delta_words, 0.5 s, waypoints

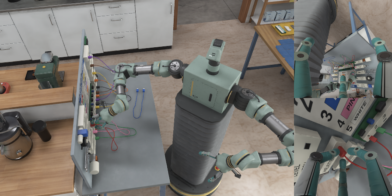R -376 1253 918, -77 62 -10, 62 78 8, 24, tips 0 -18 147, 19 10 146, -19 10 147. L 299 1206 598, -41 85 34, -22 27 -94, 142, tips 0 82 147, 71 -41 147, -71 -41 147. Base. Camera 1491, -3 74 67, 100 4 0

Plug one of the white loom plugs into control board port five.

R right 78 up 3 away 27 tipnear 2 cw 29 tipright 15 close 1t500501500i500500500m501500499 L right 0 tipaway 0 B500500500
